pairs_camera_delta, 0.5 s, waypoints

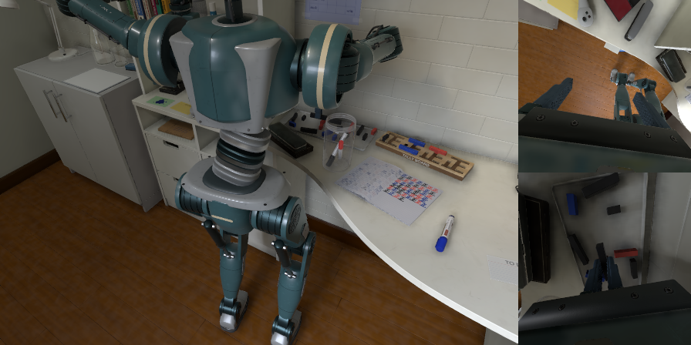R 239 -235 1366, 6 77 63, 48 -58 66, 10. L -247 -427 1185, 5 78 63, 92 20 -33, 110. Base. Camera 756, -5 -78 -63

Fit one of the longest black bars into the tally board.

R: position x=+163 y=+58 z=-96 rotation rx=+0.5 ry=+9.2 rz=+7.4 grip=-10 | L: position x=+0 y=+0 z=+0 | base forward=+0 left=+0 turn_left=+0.0
